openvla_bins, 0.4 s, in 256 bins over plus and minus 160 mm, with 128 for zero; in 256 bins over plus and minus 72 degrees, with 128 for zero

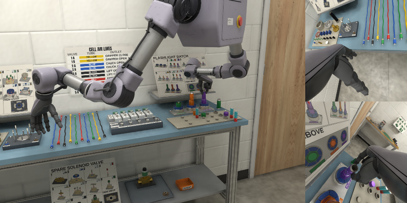R 351 -63 1672, 3 96 27, 93 -12 34, 9, tips 14 31 124, 22 64 125, 5 44 63, -12 42 56, -28 40 51. L -419 110 1035, 35 93 8, 76 -24 -60, 96, tips 15 12 123, 26 -105 124, 5 -106 125, -16 -106 122, -40 -102 103. Base. Camera 1402, -3 -96 -28

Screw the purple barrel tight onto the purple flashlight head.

128 128 128 128 126 127 27 125 121 130 129 136 130 128 127 129 128 127 129 128 127 129 128 128 128 128 128 128 255 128 128 128 128 128 128 128 128 128 128 128 128 128 128 128 128 128 128
